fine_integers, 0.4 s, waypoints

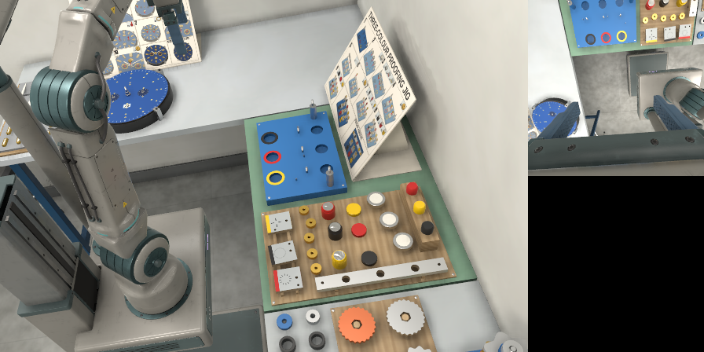R 232 340 489, 0 0 -100, 0 -100 0, 110. Base. Camera 400 -576 1037, -4 66 -75, 99 -10 -14
23225,33957,48869,31412,-2,7,11000,0,0,0

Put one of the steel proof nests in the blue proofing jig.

33957,28806,39186,31414,-1,0,11000,-1,0,0
